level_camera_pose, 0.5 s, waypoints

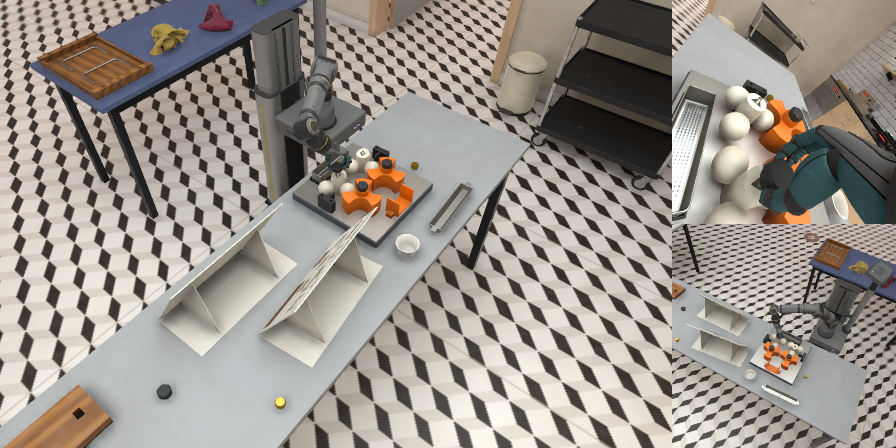R 12 1176 1298, 0 100 0, 98 0 20, 32, tips 13 16 104, 20 60 105, 5 61 106. Base. Camera 1334, 0 75 66, 100 -1 0
R503794575500600500598500520032t500500500i500500500m500500500 B500500500

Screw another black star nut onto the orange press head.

R503795575500600500598500521017t500515497i498493498m500491497
